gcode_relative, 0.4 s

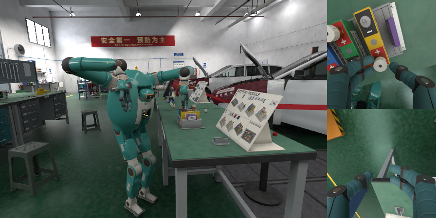R 395 -449 205, 28 -16 -95, -46 84 -28, 31, tips 0 -25 146, 12 24 147, -12 24 147. L 474 25 150, -1 -1 -100, 31 -95 0, 28, tips 0 24 146, 12 -22 147, -12 -22 147. Base. Camera 1101 -1073 378, -58 79 -19, 81 59 -3

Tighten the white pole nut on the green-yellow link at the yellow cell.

T1 G91 G1 X0.0 Y0.0 Z0.0 A0.0 B0.0 C0.0 S31.3
T2 G91 G1 X0.9 Y1.7 Z-0.2 A0.7 B0.2 C50.8 S28.3
